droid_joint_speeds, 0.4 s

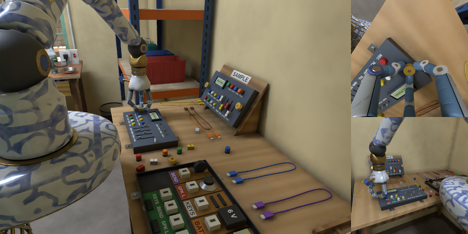R joints -73 52 -28 96 34 41 14, 353 400 41, 0 0 -100, 97 26 0, 19, tips 0 -19 145, 15 9 145, -15 8 144. Torso joints 574. Base. Camera 200 -479 426, 30 85 -43, 95 -32 1

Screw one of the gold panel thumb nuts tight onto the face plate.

[-0.01, 0.00, -0.02, 0.01, 0.02, 0.01, 0.07, 0.98, 0.000, 0.015, -0.009, -0.020, -0.011, -0.014, 0.018, -0.011, -0.015, 0.001, 0.000, 0.000, 0.000]
